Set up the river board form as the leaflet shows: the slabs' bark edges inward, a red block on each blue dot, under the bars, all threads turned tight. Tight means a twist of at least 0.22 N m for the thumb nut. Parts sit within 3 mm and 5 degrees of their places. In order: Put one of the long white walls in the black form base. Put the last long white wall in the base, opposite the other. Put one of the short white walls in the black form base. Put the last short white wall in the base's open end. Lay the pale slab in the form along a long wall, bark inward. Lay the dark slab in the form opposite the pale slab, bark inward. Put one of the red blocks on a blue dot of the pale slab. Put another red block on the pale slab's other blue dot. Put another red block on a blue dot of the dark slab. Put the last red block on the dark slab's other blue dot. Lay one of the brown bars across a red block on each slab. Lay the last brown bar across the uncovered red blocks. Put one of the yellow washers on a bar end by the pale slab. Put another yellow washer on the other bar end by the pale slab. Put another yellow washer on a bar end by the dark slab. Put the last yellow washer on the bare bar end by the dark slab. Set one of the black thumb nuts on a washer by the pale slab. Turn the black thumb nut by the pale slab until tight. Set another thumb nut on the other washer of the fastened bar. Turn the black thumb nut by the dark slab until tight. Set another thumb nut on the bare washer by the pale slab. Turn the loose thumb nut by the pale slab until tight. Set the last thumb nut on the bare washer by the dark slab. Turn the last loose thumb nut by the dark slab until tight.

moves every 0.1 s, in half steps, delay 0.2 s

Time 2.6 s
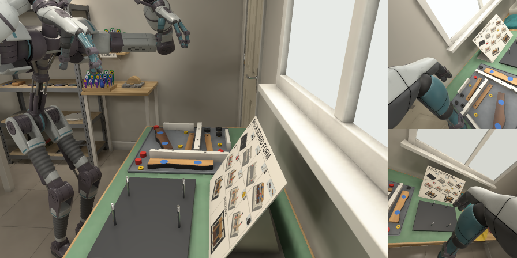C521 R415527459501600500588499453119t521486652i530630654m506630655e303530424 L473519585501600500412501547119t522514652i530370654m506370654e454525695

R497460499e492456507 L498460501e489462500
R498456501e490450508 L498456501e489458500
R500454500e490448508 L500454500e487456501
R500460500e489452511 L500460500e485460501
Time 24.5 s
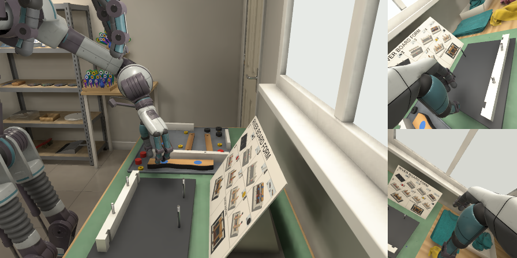C521 R457507355500600500600500495119t521486652i530630654m506630655e333484303 L468607469501600500434501575036t522470653i534414655m509414655e417553599

L545512577498540502500
L545514577498538502500e499440540
L545514577500538502500
L544516579500540500500
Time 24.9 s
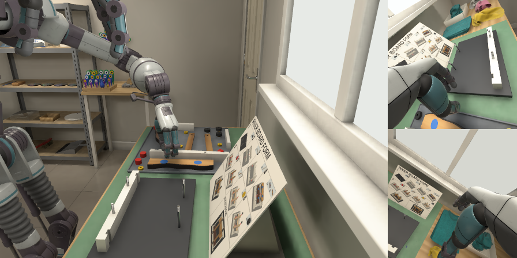C521 R457507355500600500600500495119t521486652i530630654m506630655e333484303 L477610485500600499458501591036t522470653i534414655m509414655e416540610

L545518577500540500500
L543520577500538502500
L541520575500538502500
L539520571500536502500
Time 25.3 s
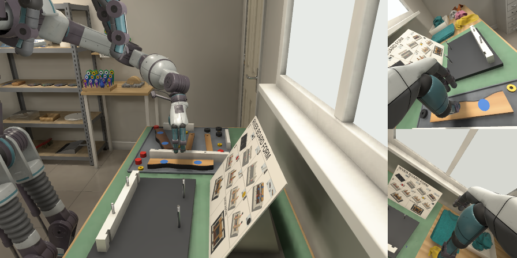C521 R457506355500600500600500495119t521486652i530630654m506630655e333484303 L486613501500600499486501599036t522470653i534414655m509414655e416535613

L534520559500532502500
L527520546502524500500
L514512527502514500500
hold
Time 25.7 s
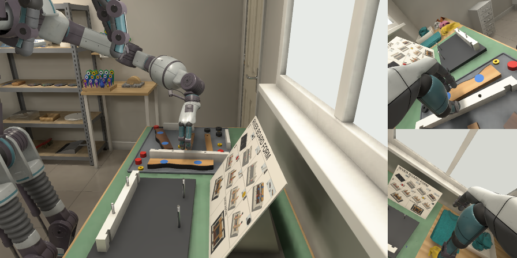C521 R457506355500600500600500495119t521486652i530630654m506630655e333484303 L493617514500600498509501600036t522470653i534414655m509414655e417536611

hold
hold
L500502500
hold
